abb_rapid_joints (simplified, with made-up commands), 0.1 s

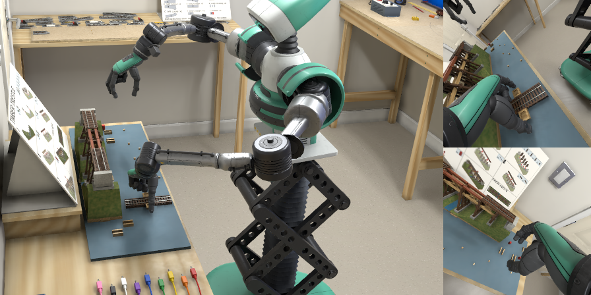R joints 96 67 -80 119 66 -76 54, 505 -227 201, 0 0 -100, 100 -1 0, 47, tips 15 16 124, 24 78 125, 7 78 125, -10 40 66, -21 40 59. L joints 80 52 -87 87 115 -62 -67, 496 162 27, 0 0 -100, 2 100 0, 65, tips 15 7 124, 15 -101 125, 6 -44 74, -10 -40 66, -22 -39 59. Torso joints 273. Base. Camera 777 1657 981, -28 -84 -46, -96 29 6
T_ROB_R: MoveAbsJ [96.1,67.2,-79.7,118.7,66.3,-76.4,53.5], v10, fine, tool0;
T_ROB_R: g_MoveTo 46.9;
T_ROB_R: Set_thumb [14.7,15.7,124.4];
T_ROB_R: Set_index [23.5,77.6,125.4];
T_ROB_R: Set_middle [6.7,77.6,125.0];
T_ROB_R: Set_ring [-9.6,40.0,66.0];
T_ROB_R: Set_little [-21.5,39.5,59.0];
T_ROB_L: MoveAbsJ [80.2,51.6,-87.0,86.8,115.2,-62.3,-66.7], v10, fine, tool0;
T_ROB_L: g_MoveTo 64.5;
T_ROB_L: Set_thumb [15.0,7.3,124.0];
T_ROB_L: Set_index [14.7,-100.7,124.7];
T_ROB_L: Set_middle [6.1,-43.8,74.4];
T_ROB_L: Set_ring [-9.7,-40.4,65.6];
T_ROB_L: Set_little [-21.5,-38.7,59.2];
Set_torso [272.7];
Set_base [0.0,0.0,0.0];

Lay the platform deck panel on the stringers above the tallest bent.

T_ROB_R: g_MoveTo 47.0;
T_ROB_R: Set_thumb [14.8,15.5,124.4];
T_ROB_R: Set_middle [6.9,78.0,125.0];
T_ROB_R: Set_ring [-9.6,40.0,66.1];
T_ROB_R: Set_little [-21.8,39.7,58.5];
T_ROB_L: MoveAbsJ [79.8,51.3,-87.0,86.4,115.1,-62.0,-67.1], v30, fine, tool0;
T_ROB_L: g_MoveTo 64.7;
T_ROB_L: Set_middle [6.0,-43.8,74.3];
T_ROB_L: Set_ring [-9.8,-40.3,65.4];
T_ROB_L: Set_little [-21.4,-38.6,59.2];
Set_base [0.0,-0.1,0.0];
